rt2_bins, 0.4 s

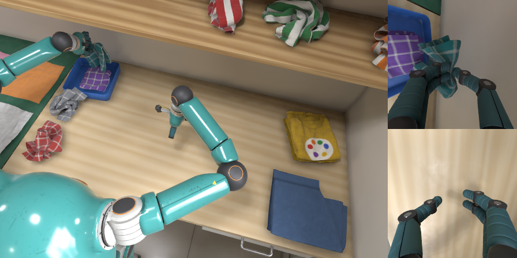R 495 -245 917, 3 15 -99, 100 5 4, 39, tips 0 -29 146, 12 28 147, -12 28 147. L 797 241 974, 74 8 -67, 67 6 74, 0, tips 0 8 143, 12 -9 145, -12 -9 145. Base. Camera -61 -412 1842, 53 8 -84, 24 -97 6

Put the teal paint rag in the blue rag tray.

0 128 128 128 128 128 128 176 128 128 128 128 128 128 128 128 128 131 129 106 127 139 128 255 128 128 128 128 128 128 128 128 128 128 128 128
